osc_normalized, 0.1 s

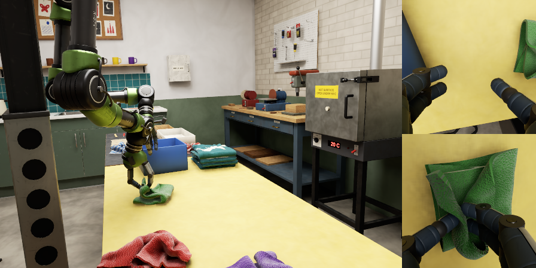R 238 -71 849, 28 -18 -94, 79 -52 34, 2, tips 0 -20 143, 12 -2 145, -12 0 146. L 323 87 953, 10 -2 -99, -53 -85 -3, 53, tips 0 36 146, 12 -34 147, -12 -34 147. Base. Camera -110 -1116 1227, 49 86 -17, 87 -50 -4

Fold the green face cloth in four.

[-0.011, 0.005, -0.017, -0.007, -0.013, 0.002, 1.00, 0.000, 0.000, 0.000, 0.000, 0.000, 0.000, 0.000, 0.000, 0.000, 0.000, 0.000, 0.000, 0.000, 0.000, 0.000, 0.16, 0.000, 0.000, 0.000, 0.000, 0.000, 0.000, 0.000, 0.000, 0.000, 0.000, 0.000, 0.000]
